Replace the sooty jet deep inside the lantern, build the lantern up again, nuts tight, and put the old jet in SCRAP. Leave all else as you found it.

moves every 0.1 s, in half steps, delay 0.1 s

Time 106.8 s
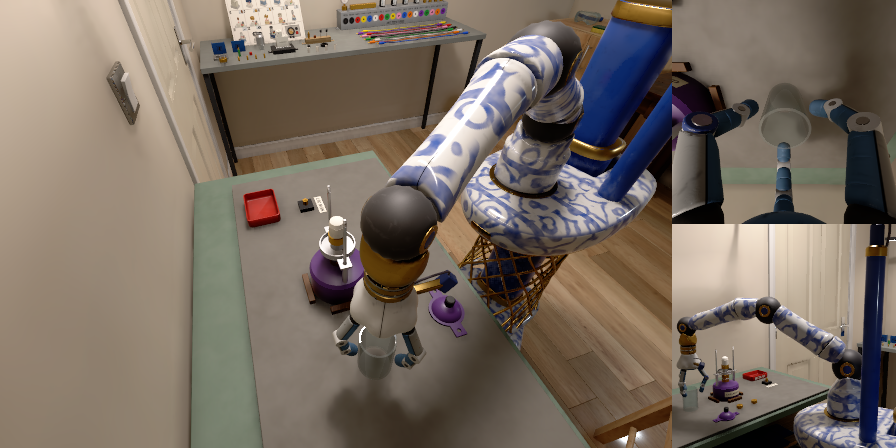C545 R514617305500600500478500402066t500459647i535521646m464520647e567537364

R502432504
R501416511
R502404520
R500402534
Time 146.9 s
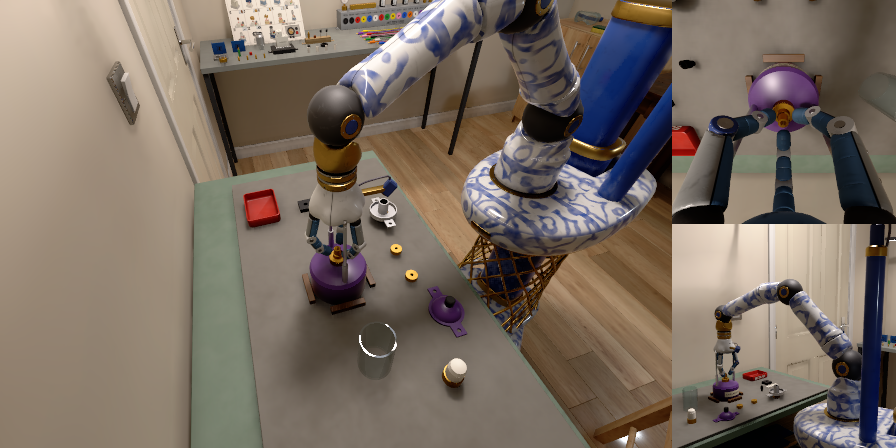C545 R499609346500600500477500403029t500477646i520511647m481511647e564522388

R508464502
R526474511
R547482524
R569490542
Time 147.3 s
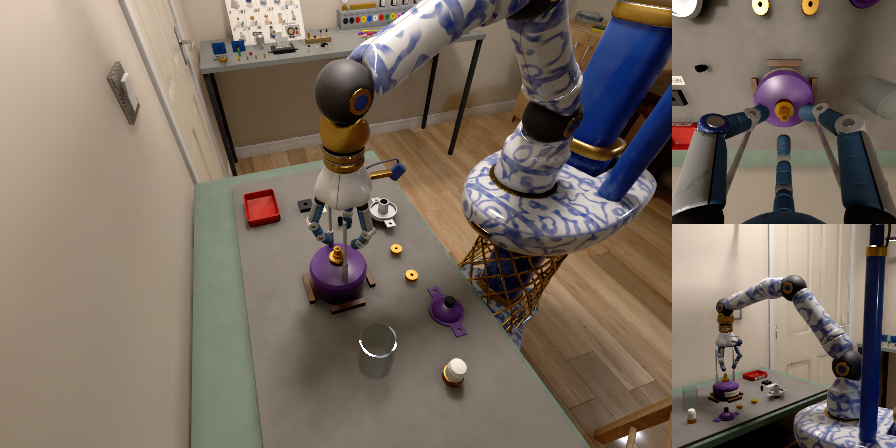C545 R504603348500600500477500403039t500472646i524514647m476514647e570517391

R580498559
R579506573
R571512584
R555520593502502499500
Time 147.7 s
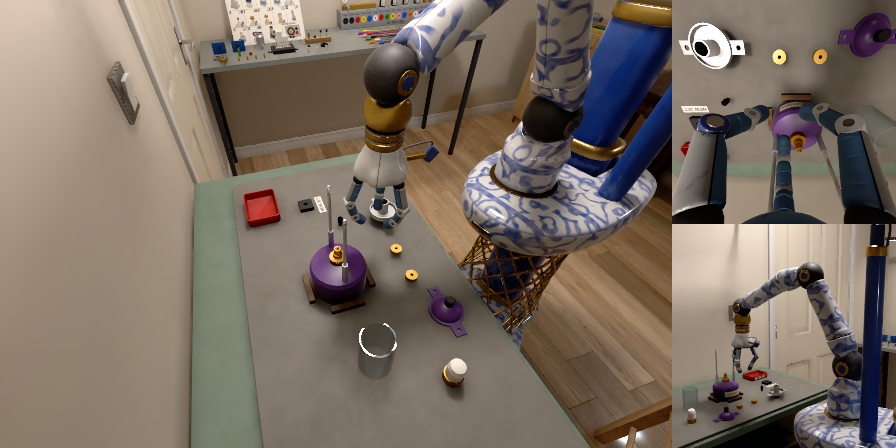C545 R520604363499600500477499403039t500472646i524514647m476514647e584506401

R542524598
R528530601
R516534596
R503534580
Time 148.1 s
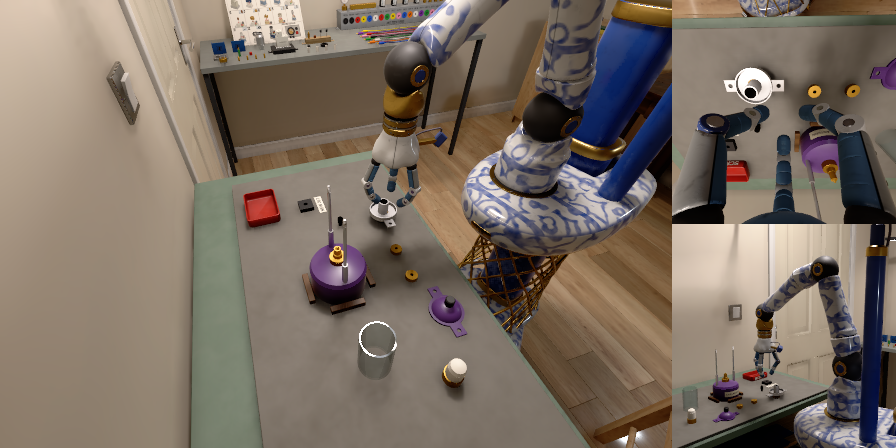C545 R526610384499600500476499403039t500472646i524514647m476514647e591503408

R496532559
R494528535
R497522515
hold
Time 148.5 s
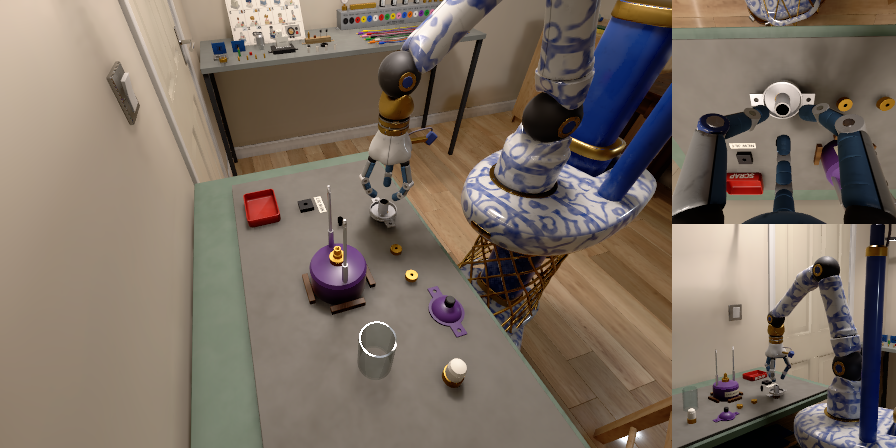C545 R525616393500600500476500403039t500472646i524514647m476514647e589504409

R500502500
hold
hold
R500512500
R501524502
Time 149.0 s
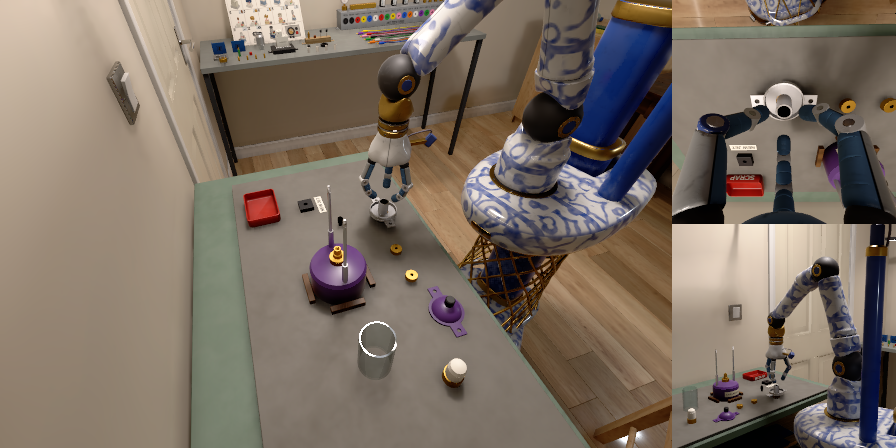C545 R525617393500600500476500403039t500472646i524514647m476514647e588504409

R501532502
R500530500
R500524500
R500516500
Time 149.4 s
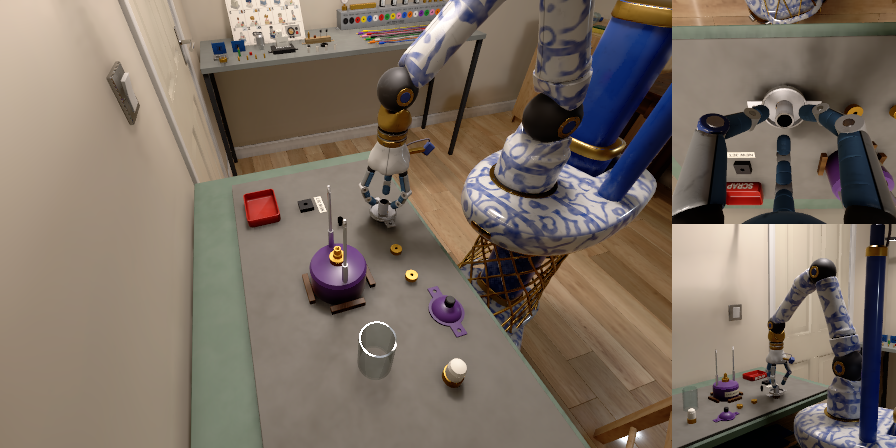C545 R526623393500600500476500403039t500472646i524514647m476514647e584506408

R500508500
hold
hold
R500500500
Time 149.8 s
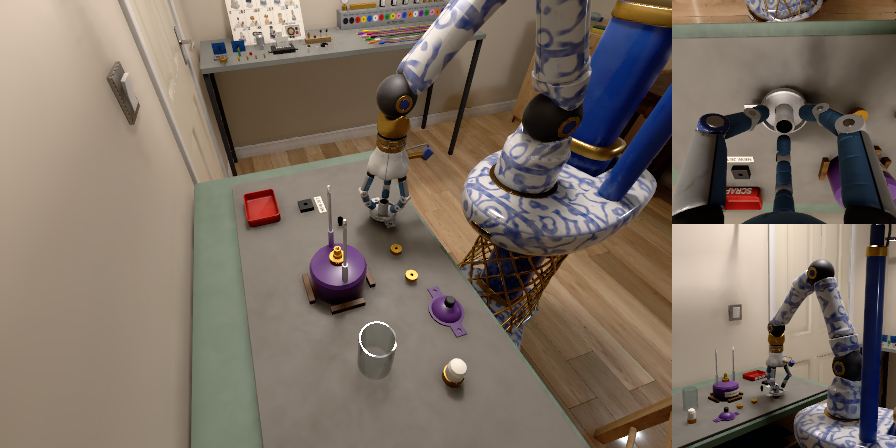C545 R525625393500600500476500403039t500472646i524514647m476514647e583506408

Rt500502501i497498500m503499500
Rt500504501i495497500m505497500
Rt500505500
Rt500506500i495497500m505497500
R499500498t500506500i495497500m505497500
Rt500506500i495497500m505497500
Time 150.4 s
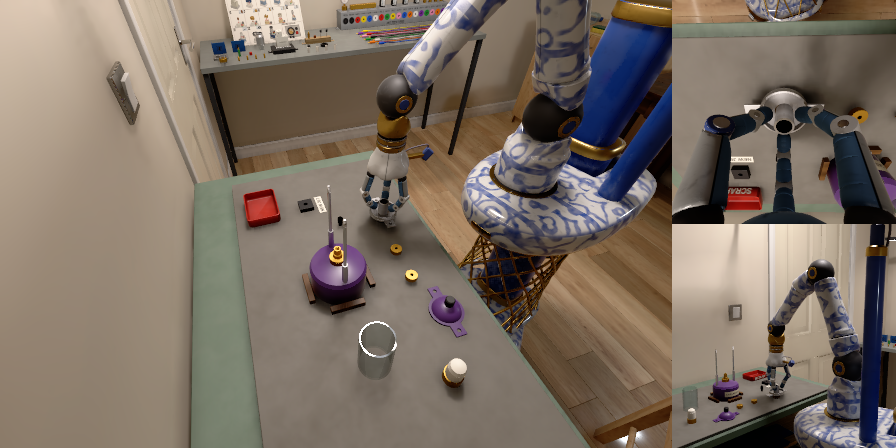C545 R525625393500600500476500403027t500479647i519511647m481511647e583506408

Rt500506500i495497500m505497500
Rt500501499i497498499m505497499
Rt500507496i491495495m509495495
R500496500t500514493i484490490m516491490
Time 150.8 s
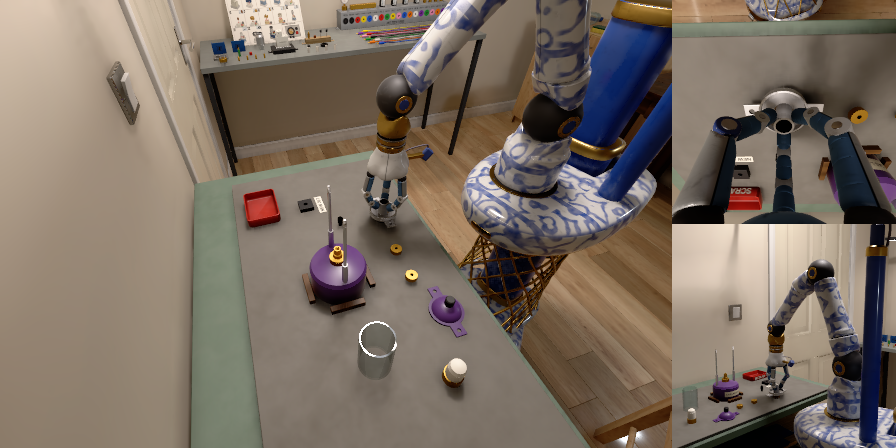C545 R525625393500600500476500403020t500481647i516509647m485509648e583506408

R500480500t500519490i478487485m522488485
R500460500t500518491m521488487
R497436495i479488487m520488487
R494416489
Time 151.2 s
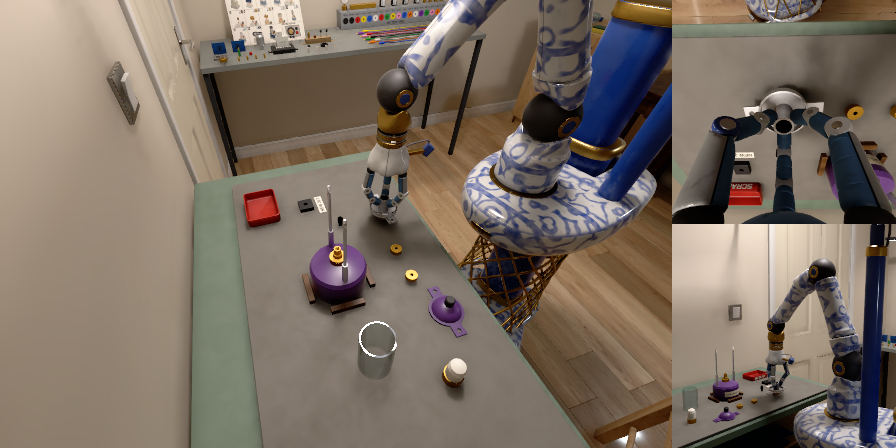C545 R525619393500600500476500403017t500483646i515508646m486508646e588504409

R489406481
R483402473499498498500
R477404462
R472410454
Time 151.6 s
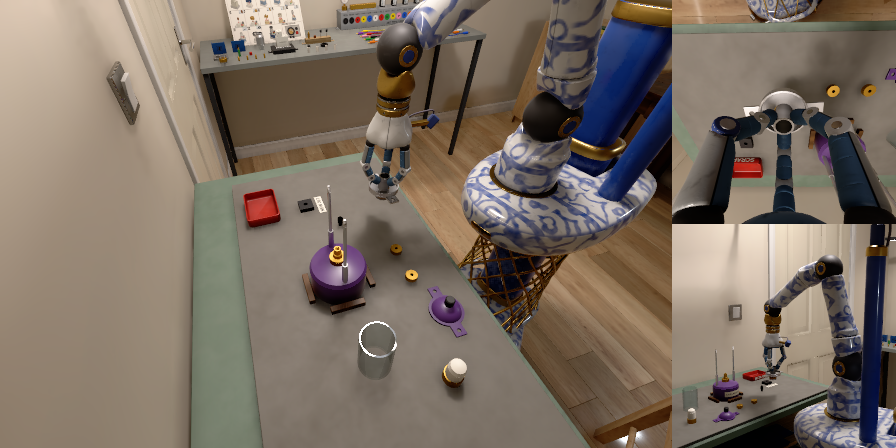C545 R522599388500600500477500403017t500483646i515508646m486508646e594502409

R467418445
R464424438
R459432434
R456438428
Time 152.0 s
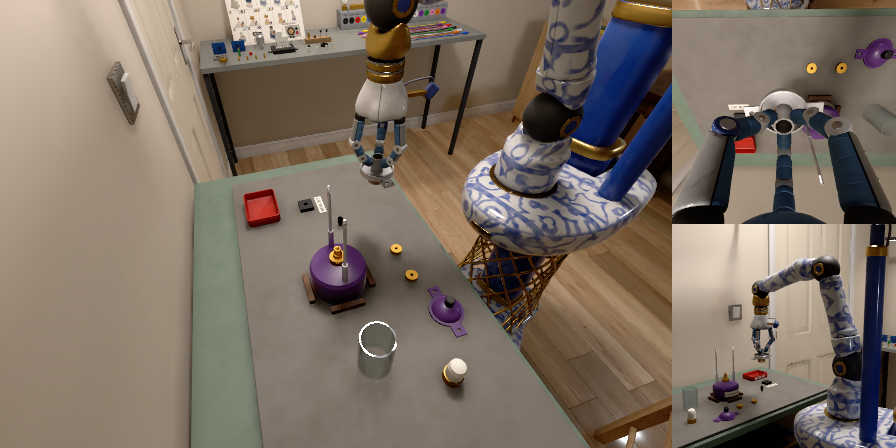C545 R515581376500600500477500403017t500483646i515508646m486508646e589504405

R454446425
R454454420
R454464420
R454472425m519487487
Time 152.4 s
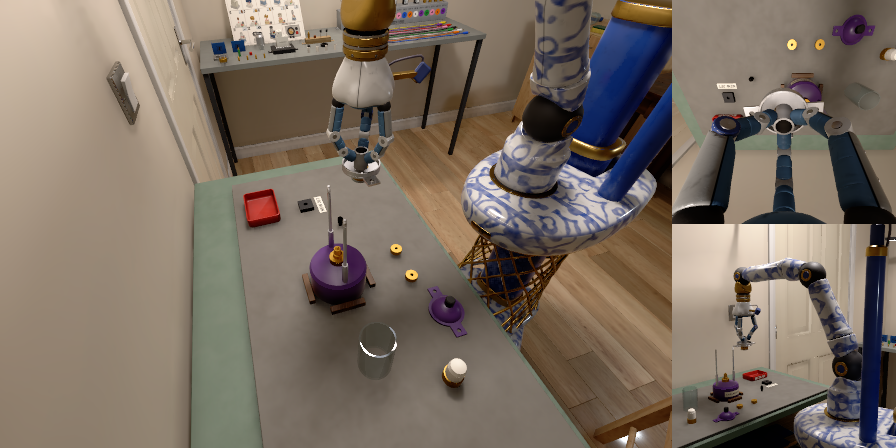C545 R506570359501600500477500403017t500483646i515508646m486508646e576511397

R461484437
R470496450
R481506469
R492510486
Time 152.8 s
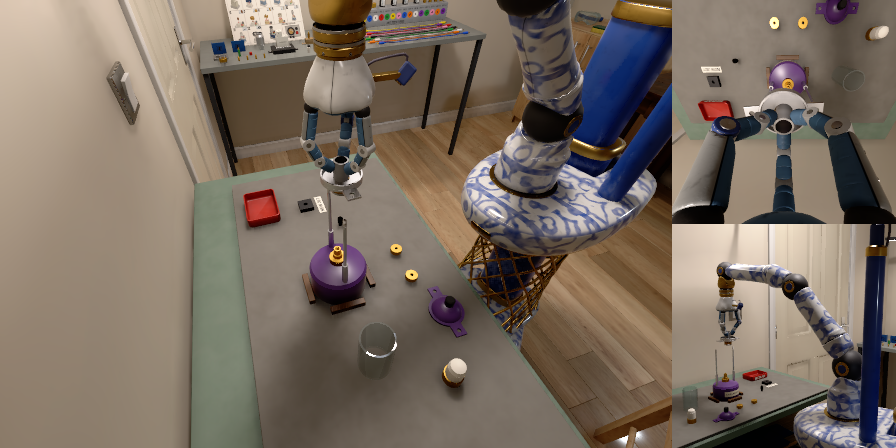C545 R499568347501600500477500403017t500483646i515508646m486508646e566521388

R498506496
hold
R500500500
hold
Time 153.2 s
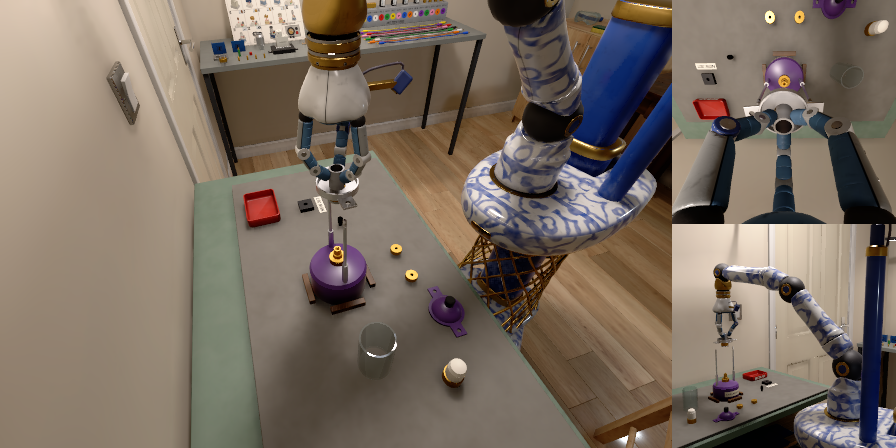C545 R498569346500600500477500403017t500483646i515508646m486508646e566521388

hold
hold
R500504500i478489486
R499508498500502500500
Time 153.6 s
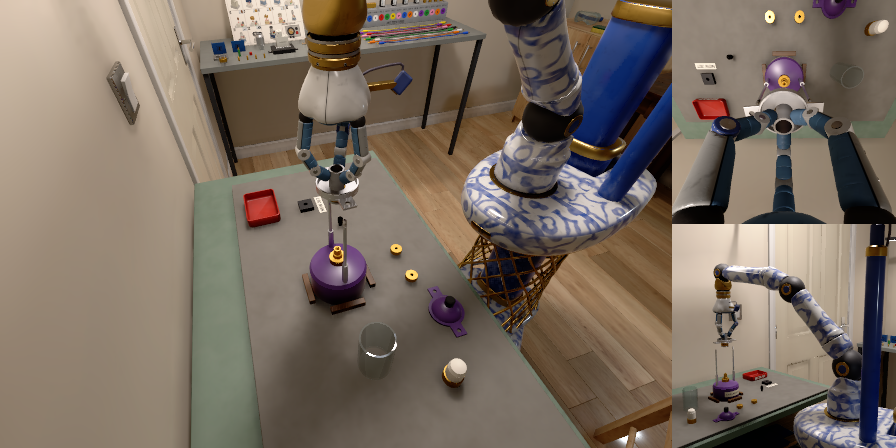C545 R498569346500600500477500403017t500483646i514508646m486508646e566521388

R499510498500504500500
R499510498500504500500
R500510500
R498510501500502500500
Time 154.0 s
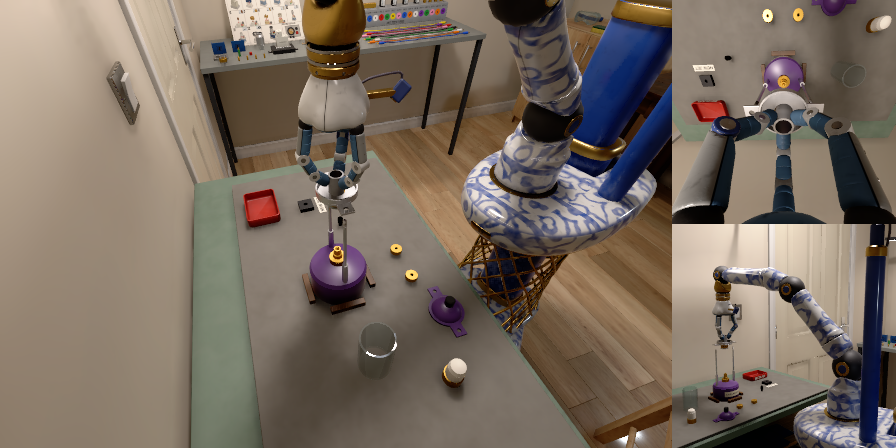C545 R498572345500600500475500403017t500483646i514509646m486508646e566521388

R498510501
R500510500i479488487
R502510499
R500508500
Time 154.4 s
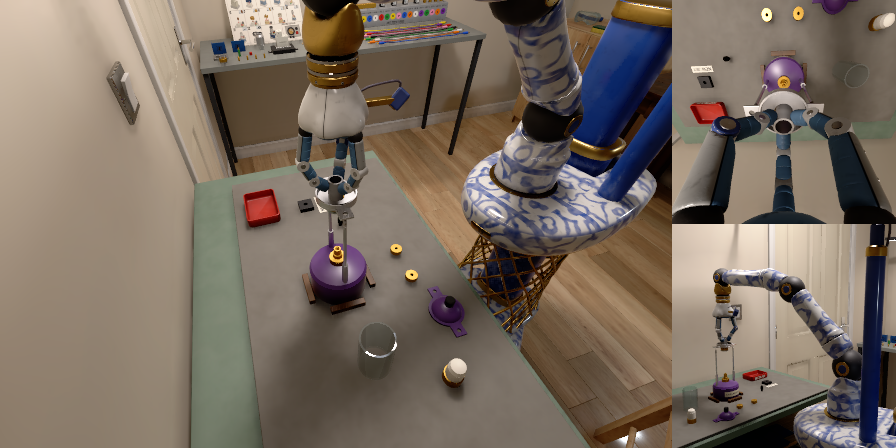C545 R498574345500600500474500403017t500483646i514508646m486508646e566520388

R500508500
R500510500
R500510500
R500510500
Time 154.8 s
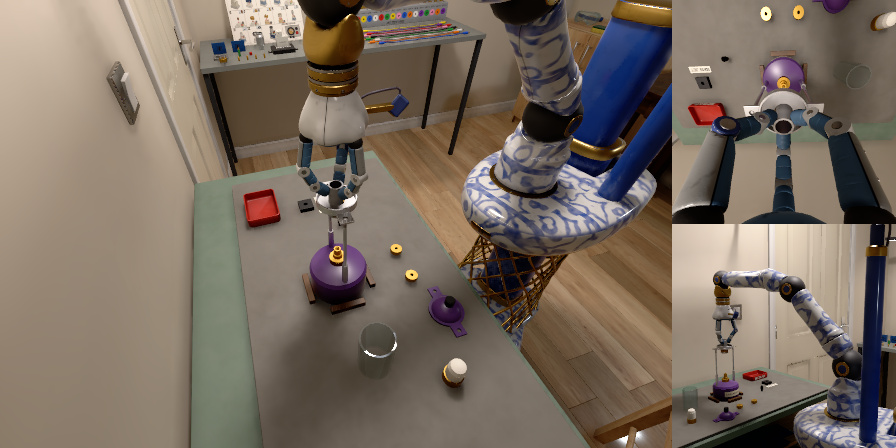C545 R498577345500600500475500403017t500483646i514508646m486508646e567520389

R501508502
R501508502
R500510500
R500510500
